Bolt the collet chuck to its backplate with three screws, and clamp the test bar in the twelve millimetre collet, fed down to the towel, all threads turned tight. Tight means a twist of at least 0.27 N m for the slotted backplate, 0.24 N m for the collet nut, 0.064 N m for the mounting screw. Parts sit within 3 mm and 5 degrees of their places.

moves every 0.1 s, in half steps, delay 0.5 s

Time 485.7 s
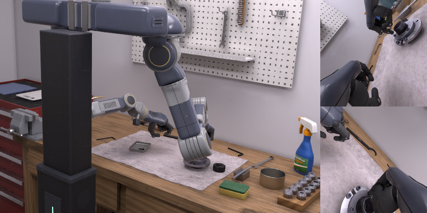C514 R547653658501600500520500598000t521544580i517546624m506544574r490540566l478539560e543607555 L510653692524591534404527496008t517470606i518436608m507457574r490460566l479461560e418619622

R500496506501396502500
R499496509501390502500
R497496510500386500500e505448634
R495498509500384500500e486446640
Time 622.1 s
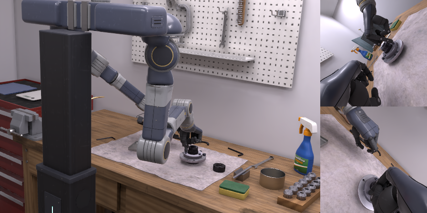C514 R534655659500600501551499586000t521544580i517546624m506543574r490540566l478539560e500619562 L531657699551586499433541562008t517469606i518436607m507456574r490460566l479461559e434576696

R496516500499600503500
R496512502498604501500
R494498500498566501500
R496486500498516501500
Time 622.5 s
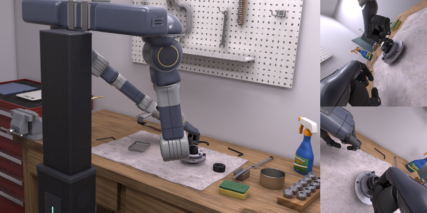C514 R534655659500600501588500547000t521544580i518546624m506543574r490540566l478539560e517618566 L531657699551586499433541562008t517469606i518436607m507456574r490460566l479461559e434576696

R502486495500456500500i498510502e510508461
R503492490501410502500i499503501
R500498489501402502500i500499500
R499498492500408500500i501497499
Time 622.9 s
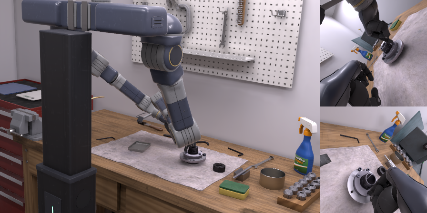C514 R534655659500600501598500479000t521544580i517546624m506543574r490540566l478539560e526612587 L531657699551586499433541562008t517469606i518436607m507456574r490460566l479461559e434576696

R498498496502414499500e433518421
R500500500502422499500i500498500
R503500501502426499500
R502498499502428499500
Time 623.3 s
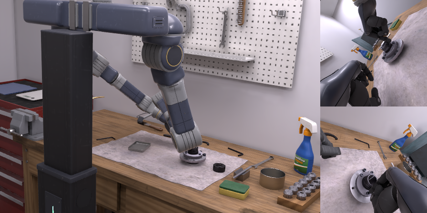C514 R534653659499600500598501519000t521544580i517551626m506543574r490540566l478539560e526614580 L531657699551586499433541562008t517469606i518436607m507456574r490460566l479461559e433575697

R502496499502424499500
R503500497502420499500
R507502495500414500500e580494495
R506502498500402500500
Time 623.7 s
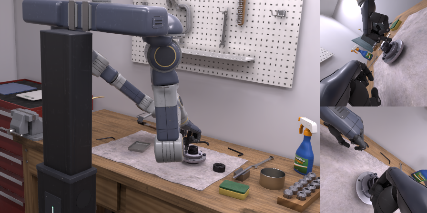C514 R534653658499600499568502573000t521544580i517549625m506543574r490540566l478539560e512618563 L531657699551586499433541562008t517469606i518436607m507456574r490460566l479461559e433576697

R504500500500390500500
R504500498498386501500
R503498501499386503500
R502496504501384502500
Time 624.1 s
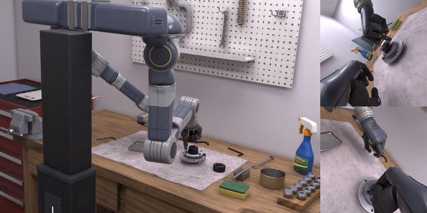C514 R535653658500600499507501600000t521544580i517547624m506543574r490540566l478539560e510618561 L531657699551586499433541562008t517469606i518436607m507456574r490460566l479461559e434576697

R500496504501384502500
R496496506500384500500
R494496507500384500500e530424626
R493496505500384500500e507426624
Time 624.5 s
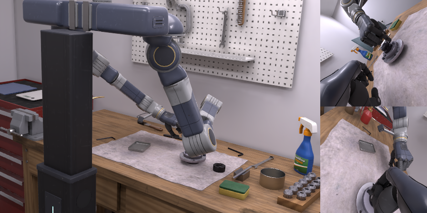C514 R536653659501600499438501579000t521544580i517547624m506543574r490540566l478539560e536612564 L532657699551586499433541562008t517469606i518436607m507456574r490460566l479461559e434576697

R495496504500384500500e483436617
R493498503500386500500
R492498501500400500500
R493498499500444500500
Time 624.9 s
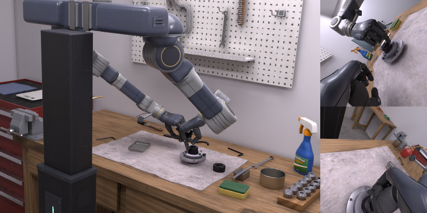C514 R535653660501600499400501491000t521544580i517547624m506543574r490540566l478539560e555593592 L532657699551586499433541562008t517469606i518436607m507456574r490460566l479461559e433575697

R498498496500484500500
R502498495500498500500
hold
R499500498
